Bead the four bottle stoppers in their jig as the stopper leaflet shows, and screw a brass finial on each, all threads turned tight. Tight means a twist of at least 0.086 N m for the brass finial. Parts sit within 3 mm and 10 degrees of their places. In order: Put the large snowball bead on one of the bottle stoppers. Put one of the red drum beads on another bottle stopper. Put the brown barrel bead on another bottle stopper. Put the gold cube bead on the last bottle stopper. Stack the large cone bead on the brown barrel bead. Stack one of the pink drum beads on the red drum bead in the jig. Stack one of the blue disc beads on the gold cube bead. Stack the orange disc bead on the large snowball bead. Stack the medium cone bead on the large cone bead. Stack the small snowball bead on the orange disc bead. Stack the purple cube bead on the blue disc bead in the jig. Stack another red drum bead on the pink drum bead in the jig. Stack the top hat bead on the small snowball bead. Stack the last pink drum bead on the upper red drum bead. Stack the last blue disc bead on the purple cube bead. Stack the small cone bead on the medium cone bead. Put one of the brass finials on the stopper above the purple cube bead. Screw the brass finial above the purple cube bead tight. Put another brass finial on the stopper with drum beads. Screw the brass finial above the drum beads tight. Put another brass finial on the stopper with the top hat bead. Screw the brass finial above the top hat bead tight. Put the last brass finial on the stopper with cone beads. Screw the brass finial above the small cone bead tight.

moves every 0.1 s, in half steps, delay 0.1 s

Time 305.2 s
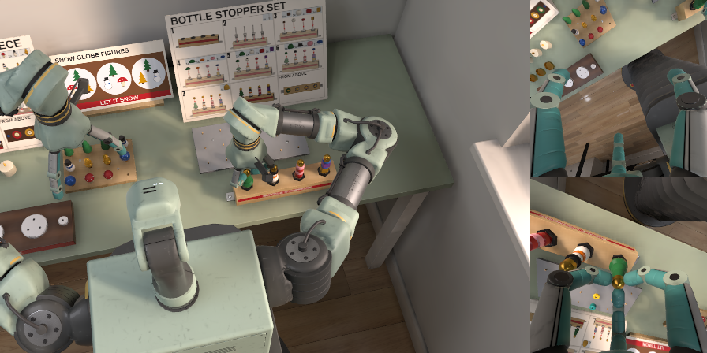C562 R498800411500600500401500485019t500482632i515508632m485508632e566755405 L417735383500600500598500521142t500582647i571459647m429459647e355696358

R502498498500342500500
R500498498500342500500
R500498498500342500500
R500496498500342500500
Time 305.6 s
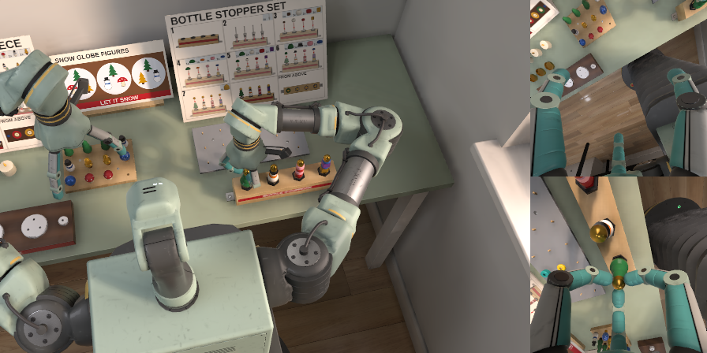C562 R498800411500600500449500414019t500482632i515508632m485508632e568747406 L417735383500600500598500521142t500582647i571459647m429459647e355696358

R500496498500342500500
R500496498500342500500
R500498496500342500500
R500498496500342500500
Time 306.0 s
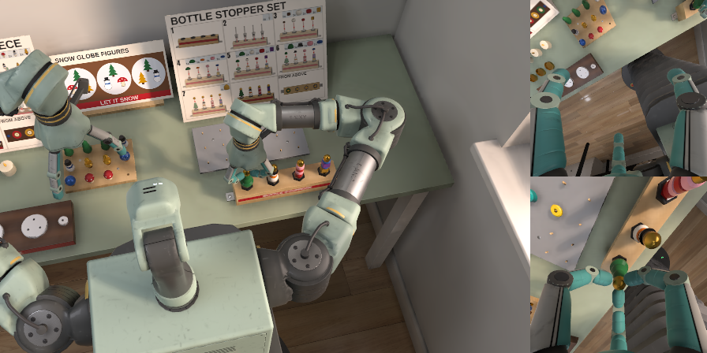C562 R498800411501600500534500406019t500482632i515508632m485508632e568740407 L417735383500600500598500521142t500582647i571459647m429459647e355696358

R500498498500342500500
R500496498500342500500
R500496498500342500500
R500496498500342500500
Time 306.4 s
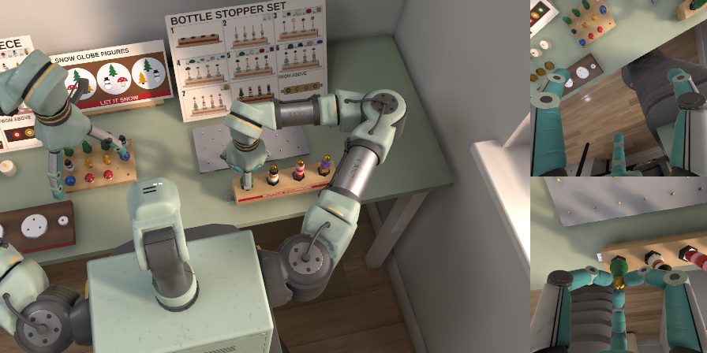C562 R498800411500600500594500466019t500482632i515508632m485508632e568734407 L417735383500600500598500521142t500582647i571459647m429459647e355696358

R502498498500342500500
R502498498500342500500
R500498498500340500500
R500498498500340500500
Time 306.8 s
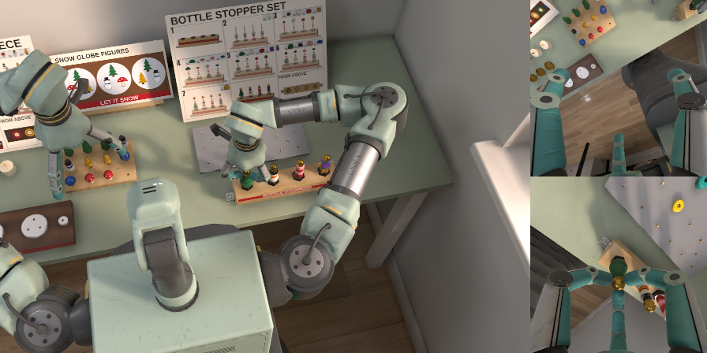C562 R498800411500600501586500551019t500482632i515508632m485508632e567728407 L417735383500600500598500521142t500582647i571459647m429459647e355696358

R500496498500342500500
R500496498500342498500
R500496498500342500500
R500498498500342500500m499500500
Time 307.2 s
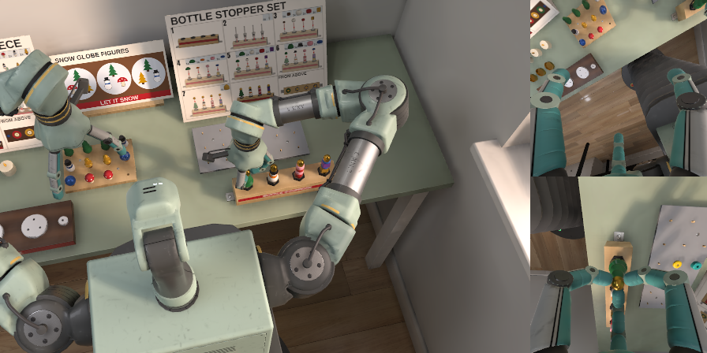C562 R498800411500600500515500599019t500482632i515508632m485508632e566722407 L417735383500600500598500521142t500582647i571459647m429459647e355696358

R500498498500350500500t500504501i497499501m504498500
R500498498500390498500t500505501
Ri496498501m504498500
R500498498500476500500t500501499i498499499m502499499
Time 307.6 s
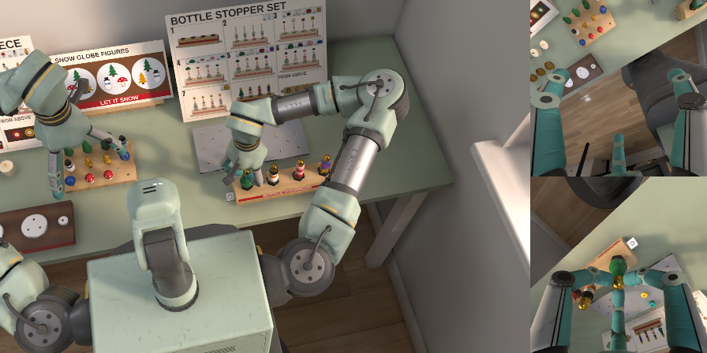C562 R498800411500600500438500579015t500484633i514508633m486508633e564717407 L417735383500600500598500521142t500582647i571459647m429459647e355696358

Rt500503497i495497496m506497496
Rt500505495i493495493m509496493
Rt500504497i495496496m507497495
Rm506497496
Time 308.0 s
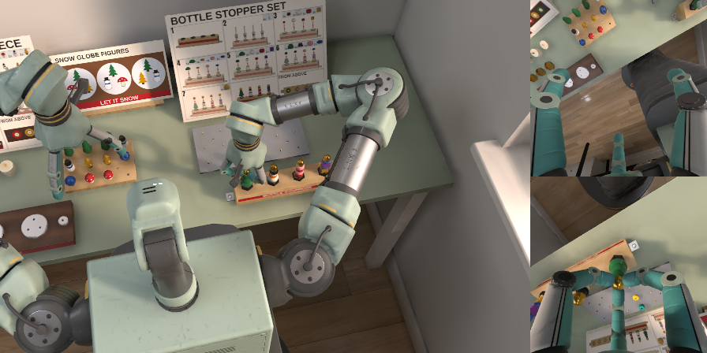C562 R498800411500600500430500571013t500485632i512507632m487507632e564717407 L417735383500600500598500521142t500582647i571459647m429459647e355696358

hold
Ri495497497
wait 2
R500496498500550500500
R500498498500600500500
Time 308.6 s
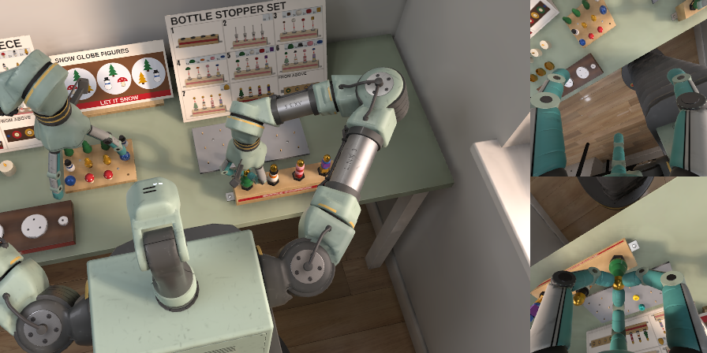C562 R498800411500600500431500572013t500485632i513507632m487507632e564717407 L417735383500600500598500521142t500582647i571459647m429459647e355696358

R500498498500640500500
R500498498500654500500t500504497i494497496m506496496
R500498498500660500500t500505497i493497495m507495495
R500498498500662500500t500506497i492496495
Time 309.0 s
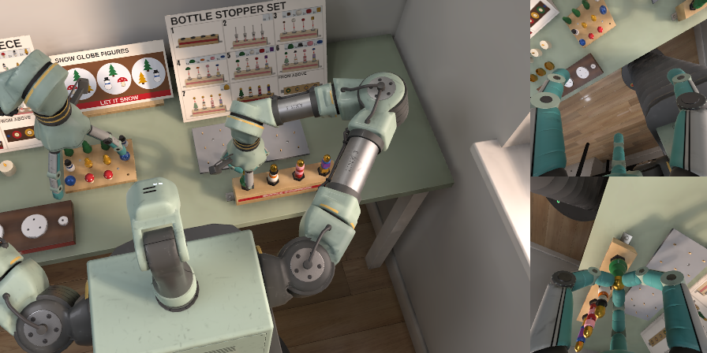C562 R498800411500600500496500600013t500485632i513507632m488507632e565721407 L417735383500600500598500521142t500582647i571459647m429459647e355696358

R500498498500662500500
R500496498500660500500i493496495
R500496498500660500500
R500498498502660500500
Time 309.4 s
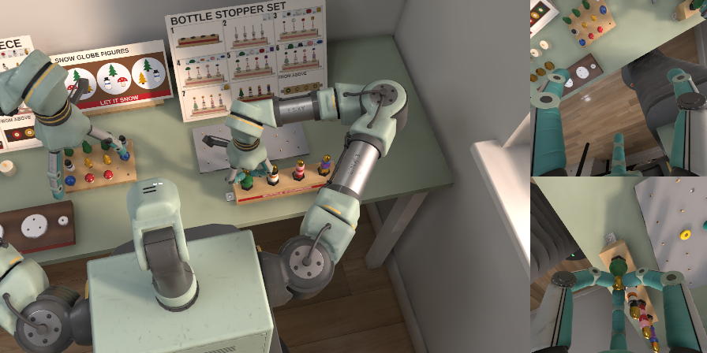C562 R498800411500600500576500565013t500485632i512507631m488507632e567727407 L417735383500600500598500521142t500582647i571459647m429459647e355696358

R500498498502662500500
R500498498500662500500
R500498496500662500500e502532500
R500498498500660500500
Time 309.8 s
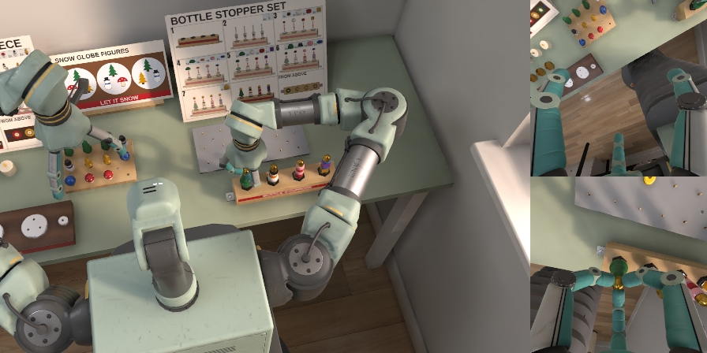C562 R498800411500600500598500482013t500485632i512507631m488507632e568733407 L417735383500600500598500521142t500582647i571459647m429459647e355696358

R500498498500660500500
R500498498500660500500
R500498498500662500500
R500498498500662500500
